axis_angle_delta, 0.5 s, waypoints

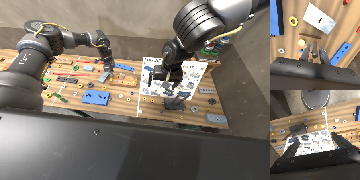R 375 -96 298, 0 0 -100, 0 100 0, 110. L 587 260 94, 0 0 -100, 100 0 0, 32. Base. Camera 115 9 700, 48 6 -88, 12 -99 0

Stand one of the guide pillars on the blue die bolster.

right position: 0.0 -0.1 0.0
left position: -0.1 0.0 -0.6; rotation: 0.19 -0.53 -0.82 0.3
